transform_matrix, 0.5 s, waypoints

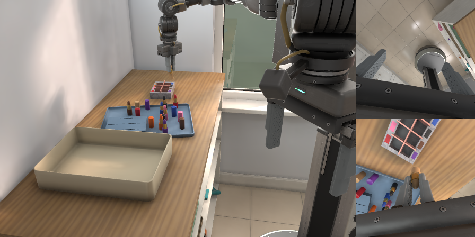R 268 -711 1015, 0 1 -100, -97 -23 0, 15. L 562 393 1260, 0 0 -100, 0 -100 0, 110. Base. Camera 868 658 1519, -37 -81 -46, -90 43 -3
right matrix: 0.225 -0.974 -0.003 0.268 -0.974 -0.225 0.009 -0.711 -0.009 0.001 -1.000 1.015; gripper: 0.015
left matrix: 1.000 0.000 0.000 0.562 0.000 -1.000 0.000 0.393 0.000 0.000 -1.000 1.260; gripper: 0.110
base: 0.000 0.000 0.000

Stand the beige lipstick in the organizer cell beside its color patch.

right matrix: 0.226 -0.974 -0.002 0.267 -0.974 -0.226 0.000 -0.842 0.000 0.002 -1.000 0.999; gripper: 0.010
left matrix: 1.000 0.000 0.000 0.563 0.000 -1.000 0.000 0.394 0.000 0.000 -1.000 1.259
